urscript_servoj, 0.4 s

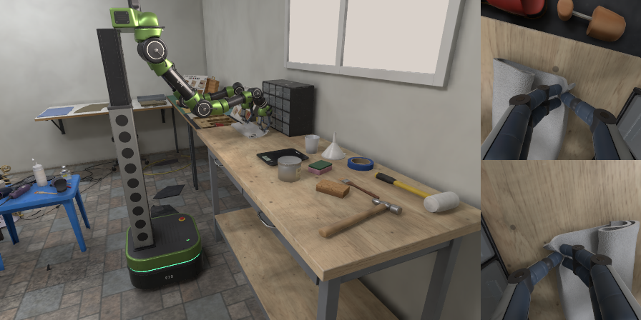R joints -10 30 73 -8 -65 -168, 704 -129 40, -2 0 -100, -100 3 2, 0, tips 0 -7 145, 12 7 146, -12 7 148. L joints -11 27 78 -14 -69 -159, 682 130 40, -3 0 -100, 99 17 -3, 0, tips 0 8 145, 12 -7 146, -12 -6 147. Torso joints 688. Base. Camera -2 -1805 547, 28 89 -36, 95 -32 -3
servoj([-0.1707, 0.5249, 1.2780, -0.1444, -1.1378, -2.9239]) # right
rq_move(255) # right
set_thumb([0.000, -0.007, 0.145]) # right
set_index([0.012, 0.007, 0.146]) # right
set_middle([-0.012, 0.007, 0.148]) # right
servoj([-0.1882, 0.4722, 1.3629, -0.2373, -1.2015, -2.7706]) # left
rq_move(255) # left
set_thumb([0.000, 0.008, 0.145]) # left
set_index([0.012, -0.007, 0.146]) # left
set_middle([-0.012, -0.006, 0.147]) # left
set_torso([0.688])
set_base([0.000, 0.000, 0.0000])

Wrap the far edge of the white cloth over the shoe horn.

servoj([-0.1736, 0.4900, 1.3623, -0.1445, -1.1871, -2.9278]) # right
set_thumb([0.000, 0.019, 0.129]) # right
set_index([0.012, -0.014, 0.135]) # right
set_middle([-0.012, -0.016, 0.135]) # right
servoj([-0.1919, 0.4455, 1.4324, -0.2368, -1.2440, -2.7771]) # left
set_thumb([0.000, -0.016, 0.130]) # left
set_index([0.012, 0.012, 0.136]) # left
set_middle([-0.012, 0.014, 0.135]) # left
